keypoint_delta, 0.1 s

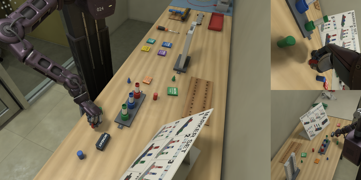R -172 644 400, -12 90 -41, 95 -1 -30, 9, tips 13 28 104, 20 50 105, 6 50 105, -9 35 48, -18 35 43. Base. Camera 695, 1 73 69, 100 -2 0

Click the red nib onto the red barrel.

R512482528524499489507499499t502511497i499494498m500495498r500500500l500500500 B500500500
